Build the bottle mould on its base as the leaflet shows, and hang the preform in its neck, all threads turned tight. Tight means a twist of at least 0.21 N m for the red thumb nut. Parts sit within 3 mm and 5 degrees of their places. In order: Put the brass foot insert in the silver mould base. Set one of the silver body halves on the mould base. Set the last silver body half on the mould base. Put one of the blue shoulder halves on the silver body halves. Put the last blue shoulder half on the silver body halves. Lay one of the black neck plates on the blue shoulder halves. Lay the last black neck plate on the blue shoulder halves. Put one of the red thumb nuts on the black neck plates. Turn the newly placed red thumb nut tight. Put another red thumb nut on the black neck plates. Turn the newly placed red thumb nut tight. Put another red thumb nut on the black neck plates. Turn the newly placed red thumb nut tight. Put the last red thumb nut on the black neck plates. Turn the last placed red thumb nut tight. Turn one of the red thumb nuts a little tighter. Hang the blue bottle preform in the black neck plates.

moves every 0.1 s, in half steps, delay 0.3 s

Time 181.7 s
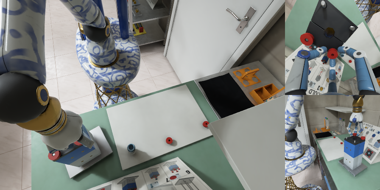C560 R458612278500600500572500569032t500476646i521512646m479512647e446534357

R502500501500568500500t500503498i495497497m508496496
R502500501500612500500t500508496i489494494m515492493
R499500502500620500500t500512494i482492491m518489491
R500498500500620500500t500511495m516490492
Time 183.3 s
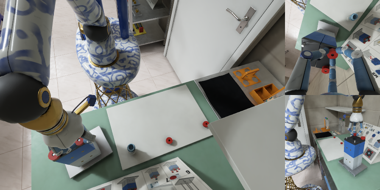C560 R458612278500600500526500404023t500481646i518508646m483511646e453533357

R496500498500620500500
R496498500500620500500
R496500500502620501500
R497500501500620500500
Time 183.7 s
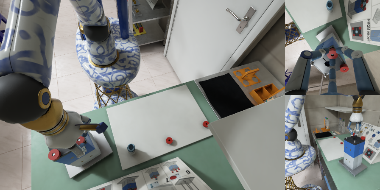C560 R458613278500600500441500419023t500481646i517509646m482510646e457533357

R497500501500620500500e508500501
R497500503500618500500
R497500501500618500500t500508496i487496494m512494494
R499500502500620500500t500503499i496499499m504498499
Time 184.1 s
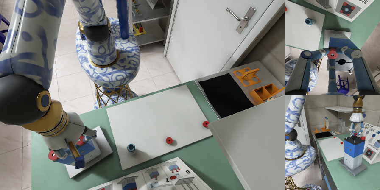C560 R458613278500600500400500496023t500481646i517509646m482510646e460534357

R499498502502612501500t500499500i501500500m500501500
R499498502502568501500t500499500i501501500m499501500
R500500500500526500500t500499500i501502500m499501500
Rt500498500i501502500m498501500
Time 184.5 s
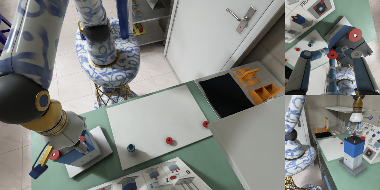C560 R458613278500600500435501576024t500481646i517509646m481510646e462534357

Rt500497500i502502500m497501500
hold
R500500500500490500500t500498500i502502500
R500500500500450500500t500498500
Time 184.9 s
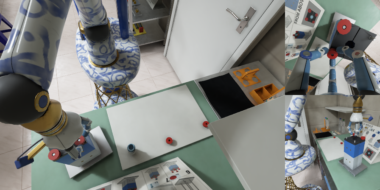C560 R457612278500600500461500592028t500479646i519510646m480512647e464534357

R500500500500406500500i501502500
R499498502500386500500i501501500
R499498502500382500500t500499500
R500500500500380500500
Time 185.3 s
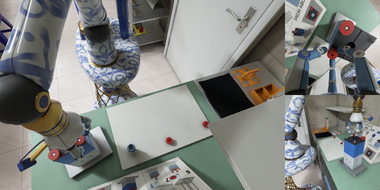C560 R458613278500600500447500585034t500476646i521512646m478512647e463534357

R500500500500380500500
R500500500500380500500
R500500500500382500500
R500500500501382498500
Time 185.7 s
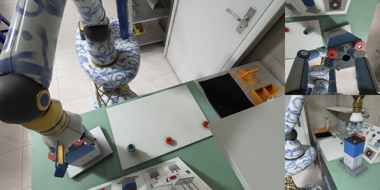C560 R458612278500600500401500513035t500474646i522513646m477512647e460534357

R500500500501382498500
R500498500500380500500
R500498500500382500500
R497500501500380500500
